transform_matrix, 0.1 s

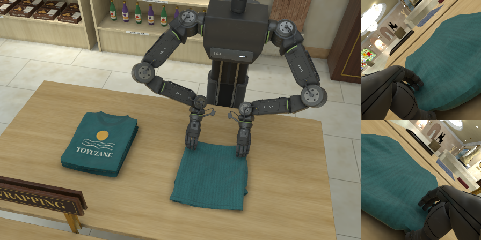R 388 -110 841, 11 0 -99, 99 -1 11, 52, tips 13 6 104, 17 71 105, 3 71 105, -11 71 103, -23 71 92. L 389 97 840, 11 0 -99, -99 0 -11, 52, tips 13 -6 104, 18 -71 105, 4 -70 105, -11 -69 102, -25 -73 93. Base. Camera 1426 0 2055, -69 -12 -71, -19 98 1
right matrix: 0.007 0.994 0.111 0.388 1.000 -0.007 -0.001 -0.110 0.000 0.111 -0.994 0.841; gripper: 0.052; thumb: 0.013 0.006 0.104; index: 0.017 0.071 0.105; middle: 0.003 0.071 0.105; ring: -0.011 0.071 0.103; little: -0.023 0.071 0.092
left matrix: 0.003 -0.994 0.113 0.389 -1.000 -0.004 -0.004 0.097 0.004 -0.113 -0.994 0.840; gripper: 0.052; thumb: 0.013 -0.006 0.104; index: 0.018 -0.071 0.105; middle: 0.004 -0.070 0.105; ring: -0.011 -0.069 0.102; little: -0.025 -0.073 0.093
base: 0.000 0.000 0.000

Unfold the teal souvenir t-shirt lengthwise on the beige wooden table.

right matrix: 0.007 0.996 0.084 0.384 1.000 -0.007 -0.005 -0.109 -0.005 0.084 -0.996 0.842; thumb: 0.013 0.007 0.104; index: 0.017 0.072 0.105; middle: 0.003 0.072 0.105; ring: -0.011 0.072 0.102; little: -0.023 0.073 0.092
left matrix: 0.003 -0.996 0.085 0.386 -1.000 -0.003 0.001 0.097 -0.001 -0.085 -0.996 0.841; gripper: 0.053; thumb: 0.013 -0.007 0.104; index: 0.018 -0.072 0.105; middle: 0.004 -0.071 0.105; ring: -0.010 -0.072 0.102; little: -0.024 -0.074 0.092
